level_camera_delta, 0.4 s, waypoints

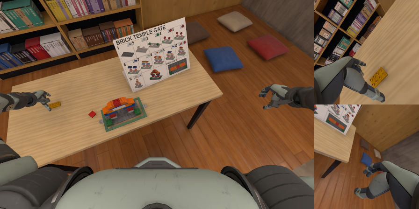R 438 483 273, 0 100 -1, 17 1 98, 44, tips 13 11 105, 20 67 106, 5 68 105, -8 33 55. L -593 652 361, 0 100 -1, 38 -1 -93, 60, tips 13 10 103, 13 -88 104, 5 -37 66, -8 -34 56. Base. Head 0 62. Camera 1423, 0 88 47, 100 0 0

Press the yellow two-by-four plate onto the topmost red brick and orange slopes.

R500500500500500500500t500500500i500500500m500500500r500500500 L500506502500500500493t500494501i499505501m500500497r500500499
